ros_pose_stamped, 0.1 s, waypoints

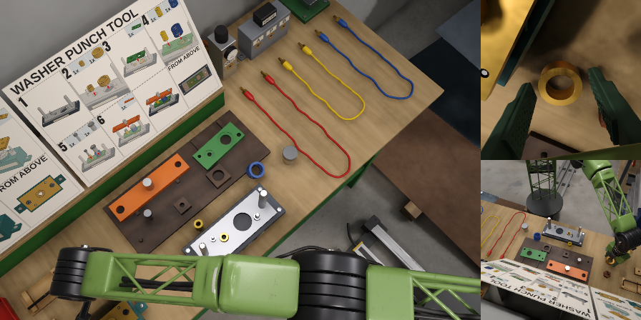R 1142 323 18, 0 0 -100, 93 38 0, 59. Camera 817 308 1118, 15 -34 -93, -92 -39 0
pose: {position: {x: 1.1419, y: 0.3231, z: 0.0176}, orientation: {x: 0.557, y: 0.830, z: 0.001, w: 0.001}}
gripper: {position: 0.0588}

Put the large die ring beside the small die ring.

pose: {position: {x: 1.1420, y: 0.3228, z: 0.0153}, orientation: {x: 0.561, y: 0.828, z: 0.003, w: -0.002}}
